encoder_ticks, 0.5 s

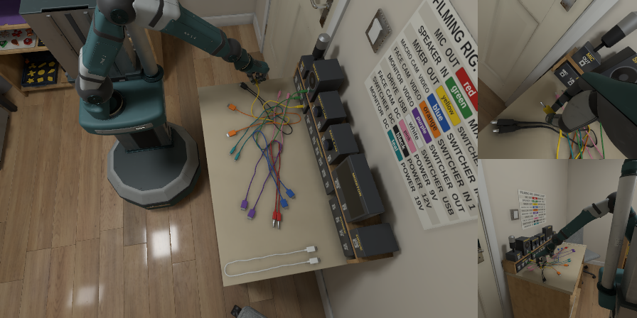R joints -93 26 107 10 -2, 18 581 79, 2 0 -100, -8 100 0, 0, tips 16 37 123, 16 58 125, 7 45 63. Torso joints 506. Base. Camera 708 355 996, -37 10 -92, 17 99 4
993,2342,3261,2166,2024,0,16,37,123,16,58,125,7,45,63,506,0,0,2048

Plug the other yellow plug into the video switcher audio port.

1018,2483,3157,2122,2155,0,17,54,116,19,40,117,7,45,63,506,0,0,2048
